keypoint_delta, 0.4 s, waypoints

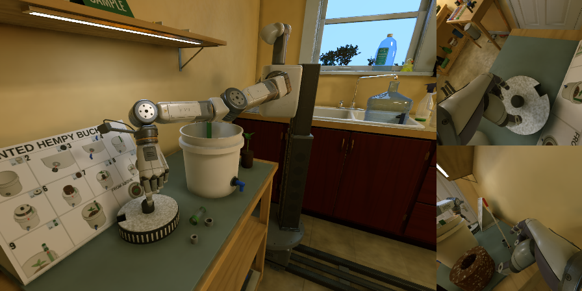R -58 291 1190, 8 46 -88, -97 -16 -17, 55, tips 15 -1 125, 15 94 125, 6 44 74, -10 40 66, -21 39 59. L -206 335 533, -17 97 17, -48 -23 84, 46, tips 16 -5 125, 15 -89 126, 6 -44 74, -10 -40 66, -22 -39 60. Base. Camera 456, 0 34 94, 100 -1 0

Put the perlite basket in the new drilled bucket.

R500500500i500499500m500500500r500500500l500500500 L500513500502501497497499504t500498500i499505500m500500501r500500500l500500500 B500500500
